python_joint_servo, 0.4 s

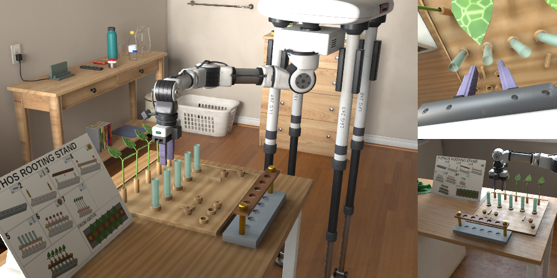R joints 53 92 -86 71 91 -94 -82, 837 -192 152, 0 0 -100, -99 -17 0, 38. Torso joints 648. Base. Camera 2021 689 775, -80 -49 -35, -53 85 2
arm.servo_j([0.930, 1.613, -1.500, 1.235, 1.586, -1.648, -1.435])
arm.gripper.move(0.038)
torso.move(0.648)
base.move(0.000, 0.000, 0.000)

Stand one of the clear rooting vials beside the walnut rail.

arm.servo_j([0.933, 1.584, -1.513, 1.239, 1.560, -1.625, -1.436])
